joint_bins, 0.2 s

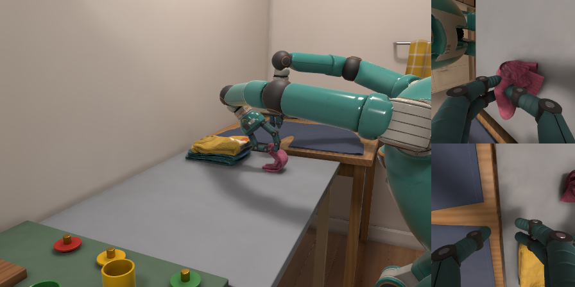R joints 126 64 -77 87 102 -95 -44, 575 -183 128, 1 0 -100, -10 100 0, 34, tips 0 -27 145, 12 25 147, -12 25 147. L joints 128 25 -101 39 -34 109 52, 514 0 76, -65 -12 -75, 73 14 -67, 1, tips 0 8 142, 12 -10 145, -12 -10 146. Torso joints 328. Base. Camera 16 1133 425, 52 -81 -26, -84 -54 -1

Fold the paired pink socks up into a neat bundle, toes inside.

128 128 128 128 128 128 128 70 128 128 128 128 128 128 128 128 128 126 122 128 113 127 135 122 0 128 128 128 128 128 128 128 128 128 128 128 128 128
